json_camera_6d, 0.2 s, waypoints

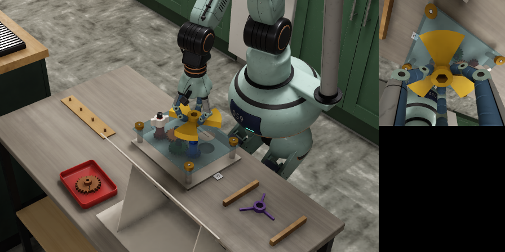R 14 -27 1583, -1 78 63, -66 -48 58, 34, tips 0 -25 146, 22 13 146, -22 12 146. Base. Camera 1115, 2 -78 -63
{"arm": {"position": [0.014, -0.027, 1.583], "rotation": [-0.751, 0.408, -0.518, -0.660, -0.479, 0.579], "gripper": 0.034, "thumb": [0.000, -0.025, 0.146], "index": [0.022, 0.013, 0.146], "middle": [-0.022, 0.012, 0.146]}, "base": [0.000, 0.000, 0.000]}

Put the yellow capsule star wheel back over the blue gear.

{"arm": {"position": [0.014, -0.021, 1.588], "rotation": [-0.751, 0.409, -0.518, -0.660, -0.479, 0.579], "gripper": 0.019, "thumb": [0.000, -0.015, 0.142], "index": [0.010, 0.005, 0.140], "middle": [-0.010, 0.005, 0.141]}, "base": [0.000, 0.000, 0.000]}
